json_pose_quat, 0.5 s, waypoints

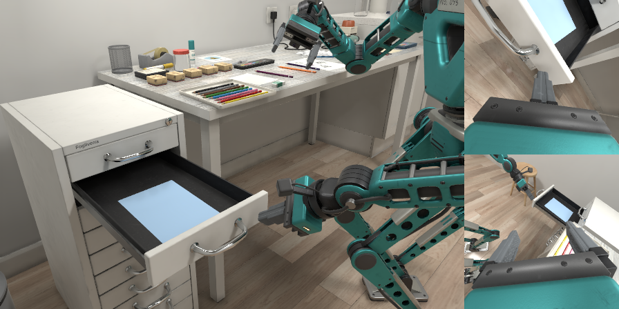R 433 -134 874, 32 80 -51, 90 -8 43, 94. L 517 266 616, 66 -44 -61, -15 -87 47, 0. Camera 560 859 1041, 4 -90 -43, -100 -4 -2
{"right": {"position": [0.433, -0.134, 0.874], "rotation": [0.162, -0.568, -0.659, -0.466], "gripper": 0.094}, "left": {"position": [0.517, 0.266, 0.616], "rotation": [0.255, 0.897, 0.018, 0.361], "gripper": 0.000}}

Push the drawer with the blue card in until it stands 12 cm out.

{"left": {"position": [0.523, 0.260, 0.615], "rotation": [0.257, 0.896, 0.018, 0.363]}}
